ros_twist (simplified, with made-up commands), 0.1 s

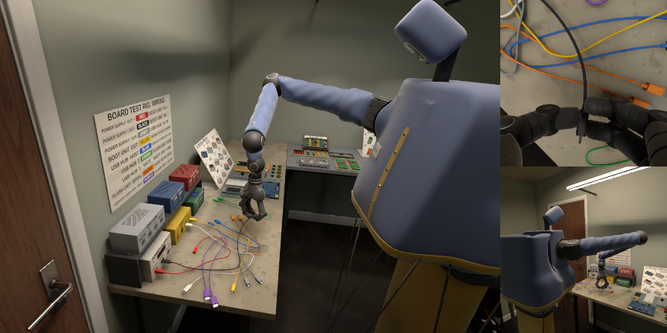R 547 -241 67, 0 1 -100, 69 -72 -1, 3, tips 0 -14 158, 15 10 159, -15 12 160. Base. Camera 531 771 739, 4 -92 -38, -100 -6 5

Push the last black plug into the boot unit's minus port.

twist: {linear: {x: 0.073, y: -0.035, z: 0.059}, angular: {x: 0.10, y: 0.03, z: -1.31}}
gripper: {position: 0.000}
thumb: {thumb_x: 0.000, thumb_y: 0.000, thumb_z: 0.000}
index: {index_x: 0.000, index_y: 0.000, index_z: 0.000}
middle: {middle_x: 0.000, middle_y: 0.000, middle_z: 0.000}
cmd_vel: {linear: {x: 0.000, y: 0.000}, angular: {z: 0.00}}
